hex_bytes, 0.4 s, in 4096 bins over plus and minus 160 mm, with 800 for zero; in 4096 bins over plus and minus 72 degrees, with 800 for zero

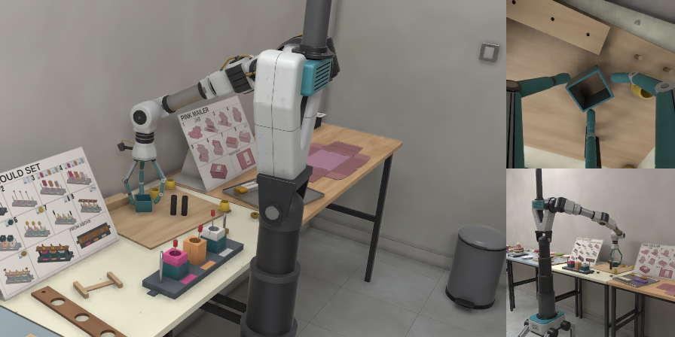R -294 860 1919, 0 100 0, 70 0 71, 73, tips 0 -43 199, 37 22 199, -37 22 199. Base. Camera 1705, 3 35 94, 100 -9 0

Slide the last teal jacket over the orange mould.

8038018128008008009D18008368067C77DF8018367D1806800800800
